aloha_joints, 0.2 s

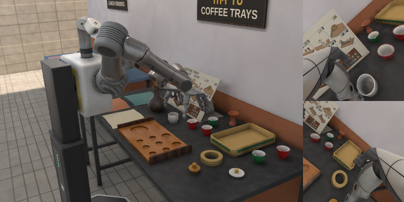R joints 43 143 -77 130 -49 17 160, 350 -492 280, 0 0 -100, 100 0 0, 104, tips 9 -10 133, 25 112 135, 7 113 135, -11 113 131. L joints 73 33 -68 104 -135 80 -109, 575 -40 124, 0 0 -100, -97 25 0, 90, tips 10 1 134, 25 -105 137, 7 -105 135, -11 -44 71. Torso joints 725. Base. Camera -488 -1458 828, 50 79 -36, 84 -55 -4
[1.273, 0.575, -1.189, 1.815, -2.364, 1.390, -1.903, 0.87, 0.010, 0.001, 0.134, 0.025, -0.105, 0.137, 0.007, -0.105, 0.135, -0.011, -0.044, 0.071, 0.742, 2.498, -1.343, 2.271, -0.858, 0.290, 2.787, 1.00, 0.009, -0.010, 0.133, 0.025, 0.112, 0.135, 0.007, 0.113, 0.135, -0.011, 0.113, 0.131, 0.725, 0.000, 0.000, 0.000]

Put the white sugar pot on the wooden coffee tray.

[1.243, 0.561, -1.217, 1.799, -2.407, 1.362, -1.891, 0.79, 0.010, 0.004, 0.134, 0.026, -0.106, 0.136, 0.007, -0.107, 0.135, -0.011, -0.044, 0.072, 0.741, 2.498, -1.342, 2.271, -0.858, 0.290, 2.787, 1.00, 0.009, -0.010, 0.133, 0.025, 0.112, 0.135, 0.007, 0.113, 0.135, -0.011, 0.113, 0.131, 0.725, 0.000, 0.000, 0.000]
